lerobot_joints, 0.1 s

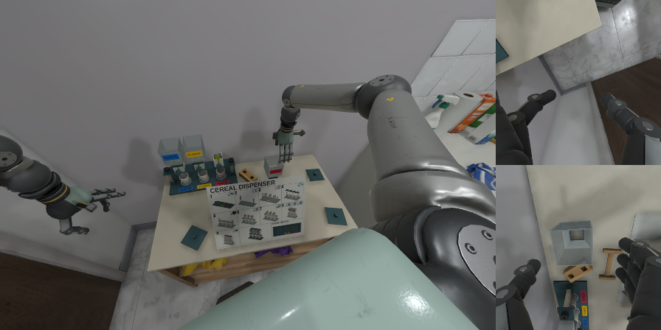R joints 100 46 -125 68 -63 14 -53, 620 -450 219, 7 -1 -100, -97 22 -7, 105, tips 0 -62 145, 23 61 147, 0 61 147, -23 61 147. L joints 107 48 -118 94 -74 10 92, 554 331 277, 0 0 -100, -74 68 0, 60, tips 0 40 145, 23 -103 129, 0 -38 147, -23 -102 129. Torso joints 836. Base. Head -25 48. Camera 127 -34 810, 60 -28 -75, -42 -91 0
{"right_j1.pos": 100.0, "right_j2.pos": 46.5, "right_j3.pos": -125.1, "right_j4.pos": 68.0, "right_j5.pos": -62.8, "right_j6.pos": 14.2, "right_j7.pos": -53.4, "right_grip.pos": 83, "right_thumb_x.pos": 0.0, "right_thumb_y.pos": -62.0, "right_thumb_z.pos": 144.9, "right_index_x.pos": 23.0, "right_index_y.pos": 60.7, "right_index_z.pos": 146.7, "right_middle_x.pos": 0.0, "right_middle_y.pos": 60.7, "right_middle_z.pos": 146.6, "right_ring_x.pos": -23.0, "right_ring_y.pos": 60.7, "right_ring_z.pos": 146.7, "left_j1.pos": 106.9, "left_j2.pos": 48.3, "left_j3.pos": -118.1, "left_j4.pos": 93.7, "left_j5.pos": -74.0, "left_j6.pos": 9.9, "left_j7.pos": 91.5, "left_grip.pos": 48, "left_thumb_x.pos": 0.0, "left_thumb_y.pos": 39.8, "left_thumb_z.pos": 144.7, "left_index_x.pos": 23.0, "left_index_y.pos": -102.5, "left_index_z.pos": 129.1, "left_middle_x.pos": 0.0, "left_middle_y.pos": -38.3, "left_middle_z.pos": 146.7, "left_ring_x.pos": -23.0, "left_ring_y.pos": -102.2, "left_ring_z.pos": 129.0, "t1.pos": 835.6, "forward.pos": 0.0, "left.pos": 0.0, "turn_left.pos": 0.0, "pan.pos": -24.8, "tilt.pos": 48.1}

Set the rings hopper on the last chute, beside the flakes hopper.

{"right_j1.pos": 96.6, "right_j2.pos": 47.8, "right_j3.pos": -123.4, "right_j4.pos": 71.5, "right_j5.pos": -56.2, "right_j6.pos": 7.0, "right_j7.pos": -50.5, "right_grip.pos": 84, "right_thumb_x.pos": 0.0, "right_thumb_y.pos": -63.0, "right_thumb_z.pos": 144.9, "right_index_x.pos": 23.0, "right_index_y.pos": 61.5, "right_index_z.pos": 146.6, "right_middle_x.pos": 0.0, "right_middle_y.pos": 61.4, "right_middle_z.pos": 146.5, "right_ring_x.pos": -23.0, "right_ring_y.pos": 61.4, "right_ring_z.pos": 146.6, "left_j1.pos": 107.0, "left_j2.pos": 48.3, "left_j3.pos": -118.1, "left_j4.pos": 93.7, "left_j5.pos": -74.1, "left_j6.pos": 9.9, "left_j7.pos": 91.6, "left_grip.pos": 49, "left_thumb_x.pos": 0.0, "left_thumb_y.pos": 40.1, "left_thumb_z.pos": 144.7, "left_index_x.pos": 23.0, "left_index_y.pos": -101.7, "left_index_z.pos": 129.9, "left_middle_x.pos": 0.0, "left_middle_y.pos": -38.6, "left_middle_z.pos": 146.7, "left_ring_x.pos": -23.0, "left_ring_y.pos": -102.2, "left_ring_z.pos": 129.0, "t1.pos": 834.4, "forward.pos": 0.0, "left.pos": -0.1, "turn_left.pos": 0.0, "pan.pos": -24.7, "tilt.pos": 48.1}
